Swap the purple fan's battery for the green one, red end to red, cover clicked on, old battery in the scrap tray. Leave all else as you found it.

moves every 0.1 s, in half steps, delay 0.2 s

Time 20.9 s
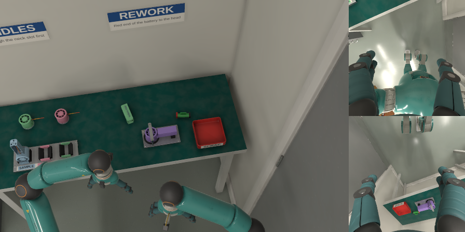C561 R497844344500600500402500521126t500425646i512574647m488574647e559823324 L441850372500600500598500479126t500575645i512426647m488426647e376828365

hold
R500496500 L500496500
R499488498e498488496 L499488498e499486494
R499478498e499476494 L499478498e498472492
R499468498e498466492 L499466498e498464492
R499460498e498460492 L499460498e500460491
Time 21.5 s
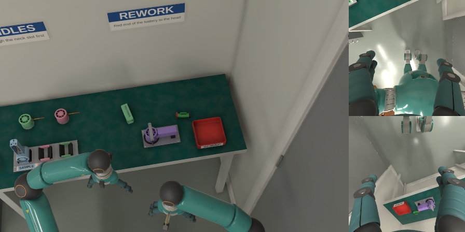C561 R497842344500600500402500521126t500425646i512574647m488574647e559821323 L441847372500600500598500479126t500575645i512426647m488426647e375825364

R500452500502500499500e496456491 L500452500e502456490
R500448500e494454492 L500450500502500499500e505454491
R500452500e496456491 L500452500e503456492
R500458500e497458490 L500456500e503458492
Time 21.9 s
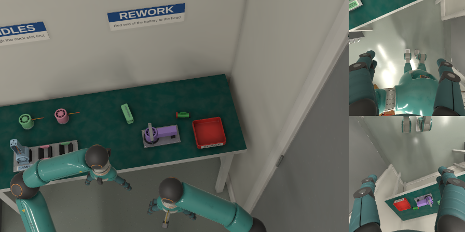C561 R496831344500600501402500521126t500425646i512574647m488574647e558811321 L441837371500600500598500479126t500575645i512426647m488426647e376816362

R500458500e498460492 L500458500e503458492
R500460500e498460492 L500462500e501458493
R500460500e498458492 L500460500e501458493
R500458500e498458492 L500456500e503456492
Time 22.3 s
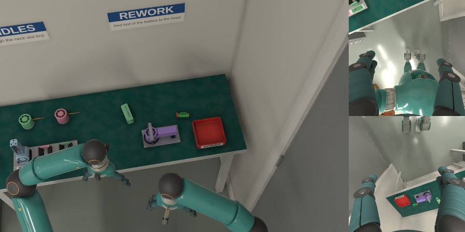C561 R496822344500600501402500521126t500425646i512574647m488574647e557802319 L441828371500600501598500479126t500575645i512426647m488426647e376807361

R499458498e498458492 L500458500e501456493
R499458498e498458492 L500458500e501456493
R500456500e498458492 L500456500e501456493
R500456500e498456492 L499456498e501456493
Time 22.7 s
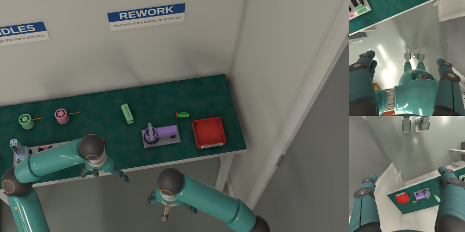C561 R496813343500600501402500521126t500425646i512574647m488574647e556793318 L441819371500600501598500479126t500575645i512426647m488426647e376798359

R500454500e498456492 L499454498e503456492
R500456500e498456492 L500456500e503456492
R500456500e498458492 L500456500503500501500e503456492
R499456498e497456490 L500456500e503456492
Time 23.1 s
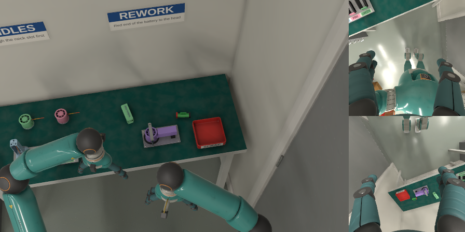C561 R496803343500600501402500521126t500425646i512574647m488574647e556783316 L441809371500600501598500479126t500575645i512426647m488426647e377788357

R501458497e498458492 L502458499e500458491
R500460500e498460492 L500460500e500458491
R502466504e498462492 L501466502e499460489
R500476504e502466490 L500476504497500499500e497464490
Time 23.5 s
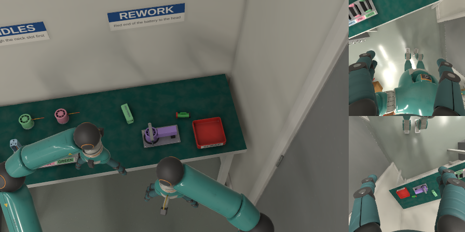C561 R496794343500600501402500521126t500425646i512574647m488574647e555774314 L441799371500600502598500479126t500575645i512426647m488426647e377778355

R500488504e501478493 Le496478495
R500498504498500501500 L500500504498500501500
R502504504
L501498502
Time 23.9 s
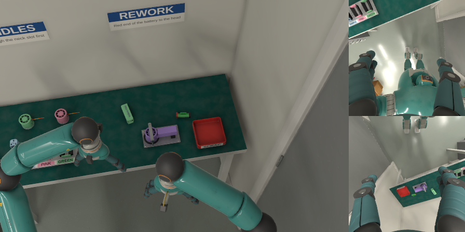C561 R496791344500600500402500521126t500425646i512574647m488574647e555769313 L441797372500600500598500479126t500575645i512426647m488426647e377774354

hold
hold
hold
B506502501
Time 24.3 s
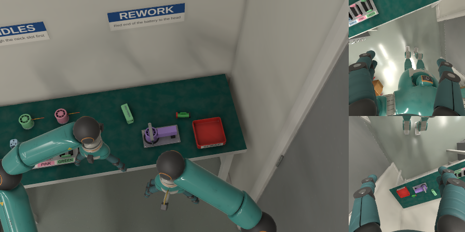C561 R497791344500600500402500521126t500425646i512574647m488574647e555769313 L441797372500600500598500479126t500575645i512426647m488426647e377774354

B517504503
B529508505
B539511507
B549514508
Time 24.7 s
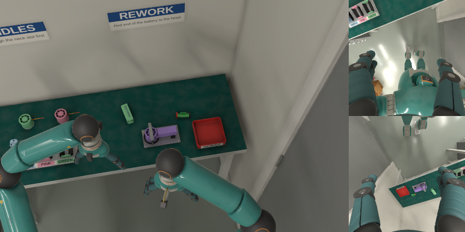C561 R496791350500600501402500520126t500425646i512574647m488574647e554769321 L440796377500600501598500480126t500575645i512426647m488426647e376774360

B556515509
B560516510
B562517511
B562518511
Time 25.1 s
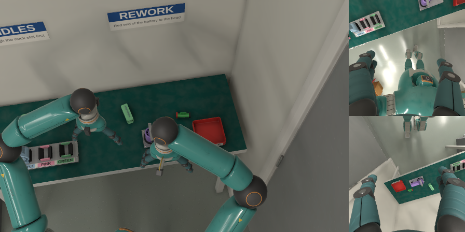C561 R492791376500600500402500518126t500425646i512574647m488574647e551769347 L435797402500600500599500483126t500575645i512426647m488426647e372774382

B560517511
B555515510
B548513508
B539511507
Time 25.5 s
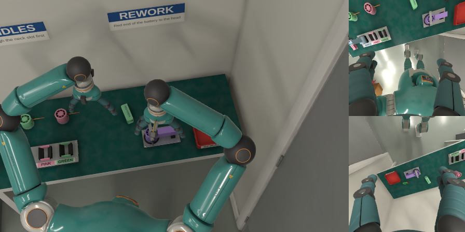C561 R486791405500600500401500514126t500425646i512574647m488574647e546769377 L428797429500600500599500486126t500575645i512426647m488426647e366774406

B529508505
B518505503
hold
hold
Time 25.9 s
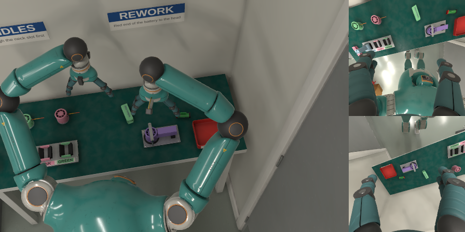C561 R483791420500600500401500513126t500425646i512574647m488574647e544769393 L425797443500600500599500488126t500575645i512426647m488426647e363774419

L502496493
hold
R500502504
hold
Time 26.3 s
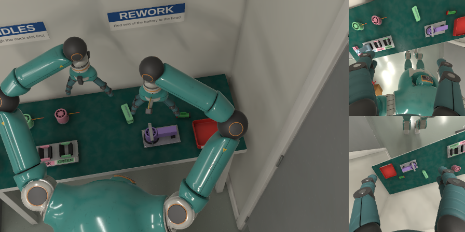C561 R483791418500600500401500513126t500425646i512574647m488574647e544769393 L425796441500600500599500488126t500575645i512426647m488426647e363774419

hold
hold
E499503
E491521
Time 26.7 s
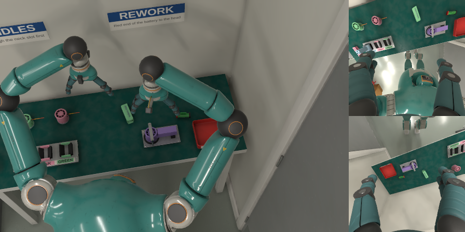C561 R483791419500600500401500513126t500425646i512574647m488574647e544769393 L425797442500600500599500488126t500575645i512426647m488426647e363774419

E478551
R500500500 L500500500 E464583
E456604
E455605
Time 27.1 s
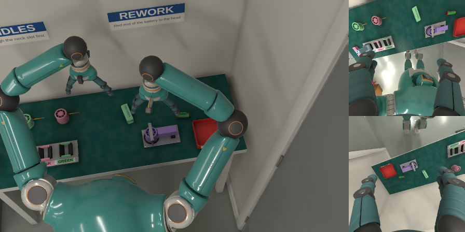C561 R483791419500600500401500513126t500425646i512574647m488574647e544769393 L425797442500600500599500488126t500575645i512426647m488426647e363774419

E463587
E477554
hold
L500500500
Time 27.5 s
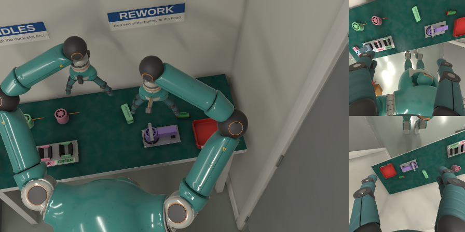C561 R483791419500600500401500513126t500425646i512574647m488574647e544769393 L425797442500600500599500488126t500575645i512426647m488426647e363774419

hold
hold
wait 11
R515518514500508500500t500505500i500495500m500495500e514500488 L516518501500510500500t500495500i500505500m500505500e506498501
R534538530500518500500t500512500i500488500m500488500e529498475 L532536504500520500500t500488500i500512500m500512500e512498504
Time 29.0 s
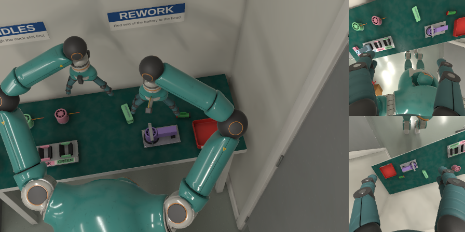C561 R483791419500600500401500513126t500425646i512574647m488574647e544769393 L425797442500600500599500488126t500575645i512426647m488426647e363774419

R547554542500524500500t500511500i500489500m500489500e534506476 L547552508500528500500t500488500i500512500m500512500e521496505
R552558546500526500500t500509499i500490499m500490499e536518485 L554560511500534500500t500490500i500511500m500511500e528502512
R556566551500530500500t500507499i500489499m500489499 L557566511500538500500t500493500i500511500m500511500e536516523
R557564553500530500500t500506500i500489500m500489500 L560566512500538500500t500495500i500511500m500511500
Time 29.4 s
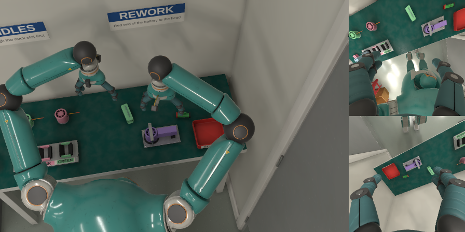C561 R490800426500600500403500526108t500437646i512562647m488562647e548769389 L433805443500600500596500472108t500563646i512438647m488438647e366773420

R557566553500530500500t500506500i500488500m500488500 L560568512500538500500t500495500i500511500m500511500
R557566553500530500500t500507500i500487496m500487496 L560568512500538497500t500494500i500511500m500511500
R557566553500530500500t500508500i500488492m500488492 L561566510500538497500t500492500i500511500m500511500
R556566551502530499500t500508500i500486485m500486485 L560566509500538500500t500491500i500511500m500511500
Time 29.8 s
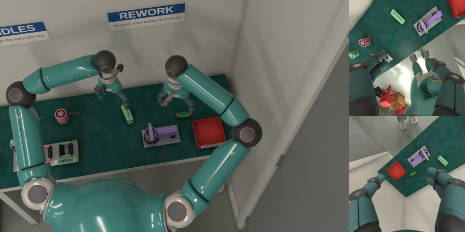C561 R503814437500600500412500547086t500444646i512548646m488548646e555777389 L445820446499600500584501446087t500556646i512451647m488451647e374778425

R557566553502532499500t500509497i500489488m500489488e516524501 L559568510500540500500t500491500i500512500m500512500
R557566553500530500500t500509494i500490493m500490493 L560568512502538499500t500491500i500510500m500510500
R557564553500530500500t500509490i500490498m500490498 L560566512502538499500t500492500i500505500m500505500
R557566553502530499500t500513487i500487499m500487499 L560568512500538500500t500491500i500503500m500503500
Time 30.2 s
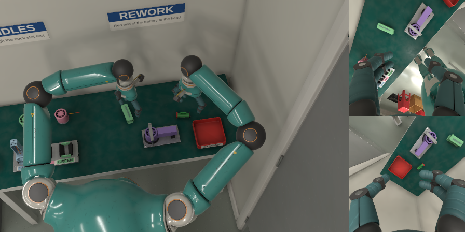C561 R517830450500600500427500568055t500457643i512529631m488529631e560785390 L460836448500600500562500422060t500544646i512467647m488467647e388788432

R557566553502530499500t500511490i500489499m500489499 L560568512500538500500t500497500
R557566553502530499500t500508494i500495499m500495499 L560568512500538500500t500490498i500510498m500510498
R557566553502530499500t500506498i500497500m500497500 L560572512500536497500t500496500i500501500m500501500
R557566553500530500500t500505500 L561580510500534497500t500497500i500500499m500500499e559542500
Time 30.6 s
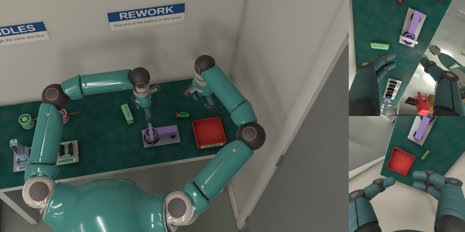C561 R528842460500600500442500581030t500470630i512518630m488518630e561790393 L471849451499600500541500409051t500537646i512469647m488469647e397795434

R554566552500530500500t500508500 L556588509502528499500t500498500i500496500m500496500
R557564553502530499500t500507500 L550592509502518499500t500498500i500498500m500498500
R556564551502530499500t500506500 L539588507500510500500
R552560549502528499500t500501500 L531576505
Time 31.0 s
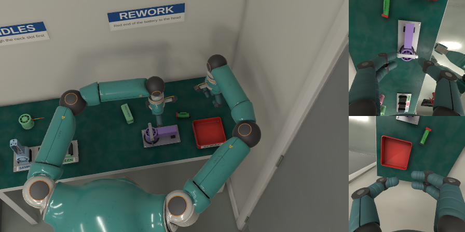C561 R542858473500600499464501593020t500479629i512516631m488516631e558800400 L485869453500600500518500402044t500532645i512471646m488470646e412808434

R545552542502524499500t500503499i500497499m500497499 L521556505
R536542533502520499500t500502500i500499500m500499500 L512536504
R519524521t500504499i500497499m500497499 L507518500
Rt500501500i500501500m500501500 L504508499
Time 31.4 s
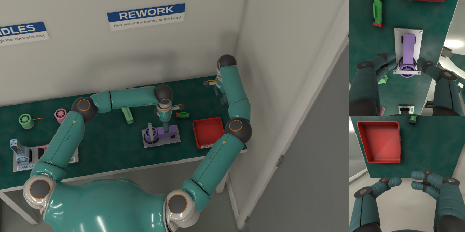C561 R551870482500600500482500598015t500482629i512514630m488514630e553808407 L490882454500600500516500401044t500531646i512470646m488470646e419816433

R500498500500500500500
L500502500
hold
hold
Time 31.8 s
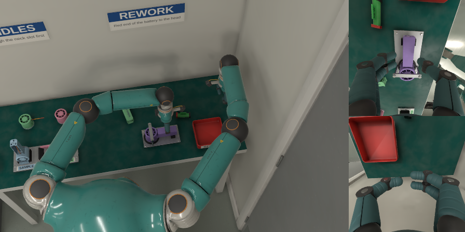C561 R552871483500600500483500599014t500483629i512515630m488515630e552809408 L491883454500600500516500401044t500531646i512470646m488470646e419816432

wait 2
L503510498
L505522497500498500500
L505532497
L502534499
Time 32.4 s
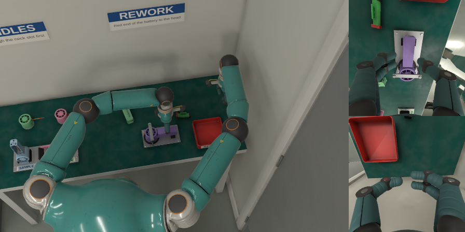C561 R552871483500600500483500599014t500483629i512515630m488515630e552809408 L491884454500600500516500401044t500531646i512470646m488470646e420817432

L500530497
L500522497
hold
hold
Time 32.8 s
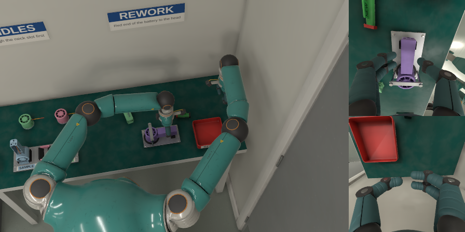C561 R552871483500600500483500599014t500483629i512515630m488515630e552809408 L492891453500600500517500402044t500531646i512470646m488470646e421821432

hold
Lt500491500i500508500m500508500
Lt500488500i500511500m500511500
Lt500488500i500511500m500511500
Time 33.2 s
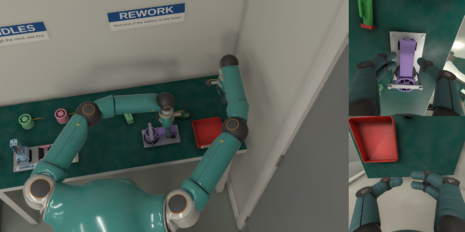C561 R552871483500600500483500599014t500483629i512515630m488515630e552809408 L492892453500600500517500402043t500531646i512470646m488470646e421822432

Lt500499499i500501500m500501500
Lt500488495i500507497m500507497
Lt500473486i500520492m500520492
Lt500461477i500530486m500530486
Li500530486
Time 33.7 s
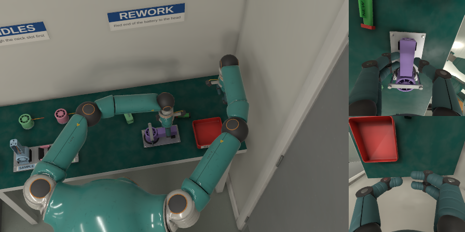C561 R552871483500600500483500599014t500483629i512515630m488515630e552809408 L492892453500600500517500401024t500521645i512479646m488479646e421822432

L500494503t500462477i500530486m500530486
L500488503t500463477
L500480503
L501474502
R489504495 L500476497
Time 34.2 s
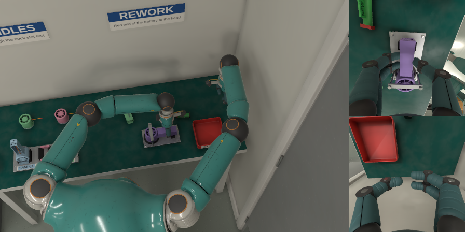C561 R552871483500600500483500599014t500483629i512515630m488515630e552809408 L492891453500600500517500401022t500519644i512480646m488480646e420820432

R471506486 L500468500
R450508474 L493454500
R434508466e522482479 L479442498
R421510461e516478481 L452448495
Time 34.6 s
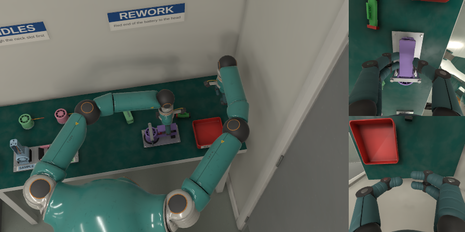C561 R549871482500600500483500599014t500483629i512515630m488515630e553809407 L492886453500600500517500401022t500519644i512480646m488480646e420818432

R413512456 L417472490
R409512454 L396492488
R409514454 L389502485
R410514456 L389502485
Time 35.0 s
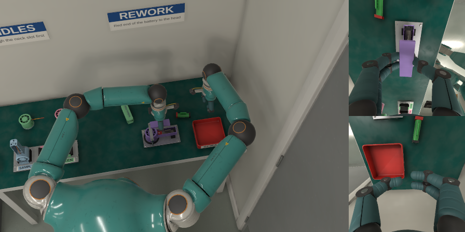C561 R531874472500600500483500599014t500483629i512515630m488515630e557805403 L479876452500600501517501401022t500519644i512480646m488480646e402811437

R412514455e487490509 L390500487e388486498
R410514456e482490513 L390500487e391486489
R413520456e477496516 L390500487e394490482
R422526462 L393500488e397492475
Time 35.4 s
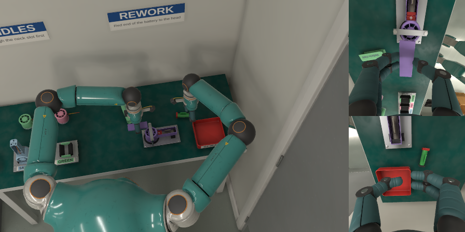C561 R511877463500600500483500599014t500483629i512515630m488515630e555803404 L455876449500600501517500401022t500519644i512480646m488480646e378808437

R438536468 L400504487e403492471
R455534478 L414500490
R472524485 L431500490
R481514491 L454500494
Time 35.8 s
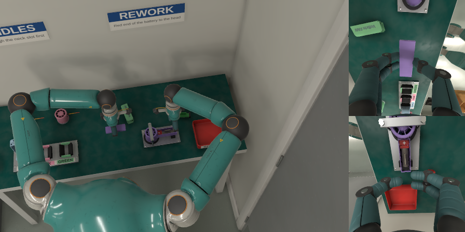C561 R496883455500600500483500599014t500483629i512515630m488515630e550804408 L432876447500600501517500402022t500519644i512480646m488480646e357806431

R490508497
R496504498
R500502500
L500500500
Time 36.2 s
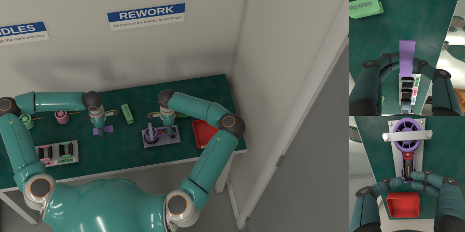C561 R492886453500600500483500599014t500483629i512515630m488515630e549806409 L424876446500600500517500401022t500519644i512480646m488480646e352806428

Lt500464478i500531485m500531485
hold
hold
R498516504
R497532507
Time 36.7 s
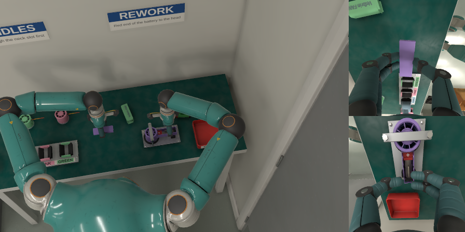C561 R492886453500600500483500599014t500483629i512515630m488515630e549806409 L424876446500600500517500401022t500519644i512480646m488480646e352806428

R496536505
R498532504
R500526503
R500522500
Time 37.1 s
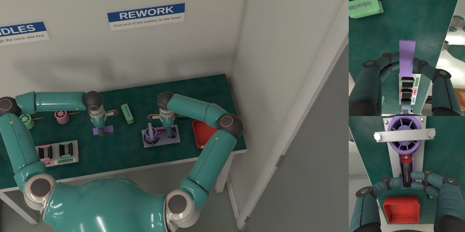C561 R492893455500600500483500599014t500483629i512515630m488515630e548810411 L424876446500600500517500401022t500519644i512480646m488480646e352806428

R500512500
hold
hold
Rt500505501i500496501m500496501
hold
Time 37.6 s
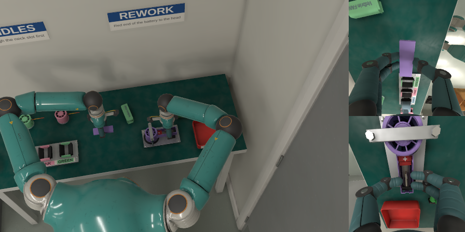C561 R492896455500600500483500599014t500483629i512515630m488515630e547811411 L424876445500600500517500401022t500519644i512480646m488480646e352806428

Ri500496501m500496501
Rt500504500i500495500m500495500
Rt500501500i500495500m500495500
Rt500498500i500495500m500495500
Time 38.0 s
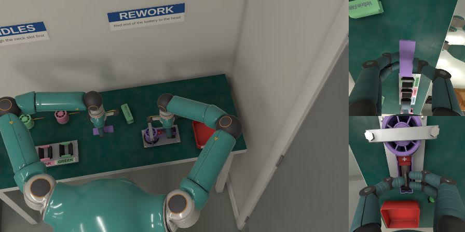C561 R491896455500600500483500599004t500489630i512510630m488510630e547811411 L424876446500600500517500401022t500519644i512480646m488480646e352806428

Ri500495500m500496500
Rt500508496i500495497m500495497
R500504497t500517488i500489492m500489492
Rt500523482i500484488m500484488
